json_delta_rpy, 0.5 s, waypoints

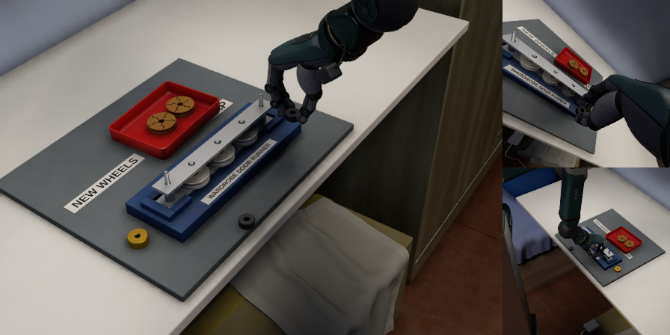R 208 -404 91, 1 -3 -100, 32 -95 3, 14, tips 16 32 124, 24 62 125, 7 61 125. Base. Camera 600 249 639, -34 -68 -65, -88 47 -3

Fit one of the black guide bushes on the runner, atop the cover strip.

{"arm": {"position": {"x": 16.9, "y": -64.1, "z": 14.3}, "rotation": {"roll": 0.0, "pitch": -0.1, "yaw": -0.4}, "grip": 0.01, "thumb": {"thumb_x": 0.8, "thumb_y": 8.9, "thumb_z": -2.6}, "index": {"index_x": -0.9, "index_y": -4.0, "index_z": -1.3}, "middle": {"middle_x": -0.2, "middle_y": -4.6, "middle_z": -1.9}}}
